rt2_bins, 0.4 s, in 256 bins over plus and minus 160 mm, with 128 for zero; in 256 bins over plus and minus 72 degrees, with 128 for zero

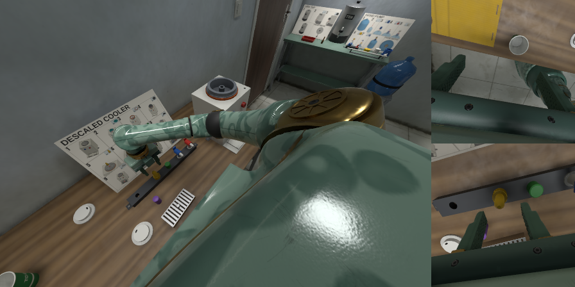R 478 -118 112, 0 0 -100, -1 -100 0, 54. L 301 415 347, 1 0 -100, 0 -100 0, 110. Base. Camera 90 -58 669, 36 -47 -80, -79 -61 0

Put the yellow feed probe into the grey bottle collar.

0 128 131 126 128 128 128 131 128 128 128 128 128 128 0 128 128 128
